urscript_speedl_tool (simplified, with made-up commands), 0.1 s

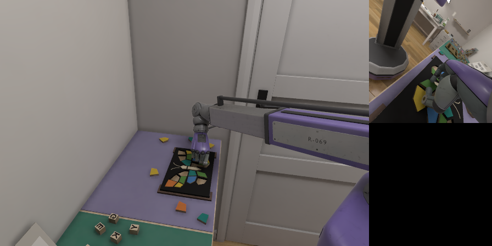R 94 631 811, -2 100 -9, 0 -9 -100, 1, tips 18 31 105, 18 62 105, 7 32 70, -8 28 64, -17 31 56. Base. Camera 650, 1 47 88, 100 -2 0

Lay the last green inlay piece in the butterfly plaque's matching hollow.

speedl(in_tool([0.012, -0.005, 0.008, -0.04, 0.18, 0.01]), a=5)
rq_move(255)
set_thumb([0.000, 0.000, 0.000])
set_index([0.000, 0.000, 0.000])
set_middle([0.000, 0.000, 0.000])
set_ring([0.000, 0.000, 0.000])
set_little([0.000, 0.000, 0.000])
set_base([0.000, 0.000, 0.00])
